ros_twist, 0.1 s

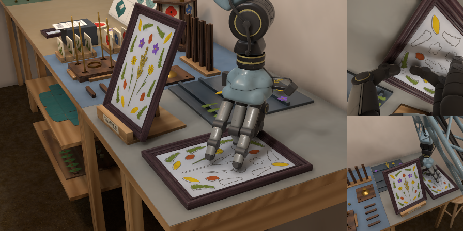R 741 -139 13, -1 -1 -100, -80 -60 2, 20, tips 0 -23 158, 30 119 162, 0 21 160, -30 124 157. Camera 252 -1013 560, 30 85 -44, 93 -36 -4

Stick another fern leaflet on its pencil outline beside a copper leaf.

twist: {linear: {x: 0.000, y: 0.000, z: 0.000}, angular: {x: 0.00, y: 0.00, z: 0.00}}
gripper: {position: 0.020}
thumb: {thumb_x: 0.000, thumb_y: 0.000, thumb_z: 0.000}
index: {index_x: 0.000, index_y: 0.014, index_z: -0.008}
middle: {middle_x: 0.000, middle_y: 0.000, middle_z: 0.000}
ring: {ring_x: 0.000, ring_y: 0.000, ring_z: 0.000}
